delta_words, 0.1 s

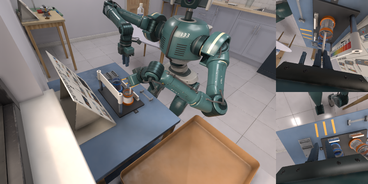R -49 454 770, 0 100 0, 60 0 -80, 22. L -8 429 553, -43 70 57, -80 0 -60, 7. Base. Camera 599, 4 67 74, 100 -7 0

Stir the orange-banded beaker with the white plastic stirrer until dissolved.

R left 1 down 1 L left 25 near 2 tipaway 0 close 7 B500500500
